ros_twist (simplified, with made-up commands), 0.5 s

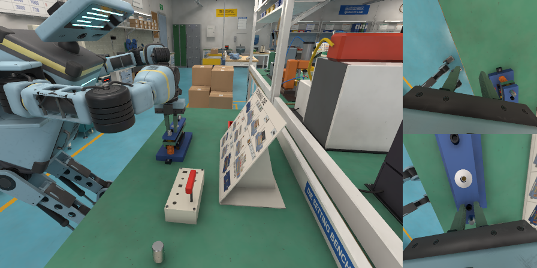R 496 -137 117, 1 1 -100, 98 -21 0, 19. L 463 182 166, 0 -1 -100, 71 -71 1, 45. Base. Camera 506 -919 449, 13 90 -42, 99 -14 0

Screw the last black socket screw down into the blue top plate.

right_twist: {linear: {x: 0.000, y: -0.001, z: 0.000}, angular: {x: -0.01, y: -0.02, z: 2.22}}
right_gripper: {position: 0.019}
left_twist: {linear: {x: 0.000, y: 0.000, z: 0.000}, angular: {x: 0.00, y: 0.00, z: 0.00}}
left_gripper: {position: 0.045}
cmd_vel: {linear: {x: 0.000, y: 0.000}, angular: {z: 0.000}}
